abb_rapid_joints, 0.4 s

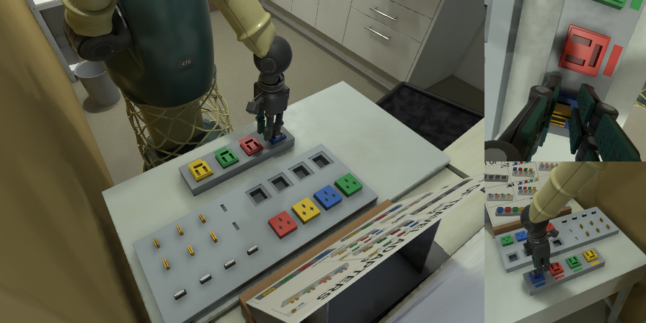R joints 153 -9 30 117 -12 -36 132, 571 68 87, -1 -1 -100, -100 3 1, 21. Torso joints 442. Camera 1062 -315 705, -55 32 -77, 55 84 -4
MoveAbsJ [152.5,-8.8,30.4,117.2,-11.6,-35.8,132.0], vmax, fine, tool0;
g_MoveTo 21.1;
Set_torso [442.3];

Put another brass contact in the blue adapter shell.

MoveAbsJ [151.7,-8.9,30.4,117.3,-12.6,-35.0,132.8], vmax, fine, tool0;
g_MoveTo 0.3;
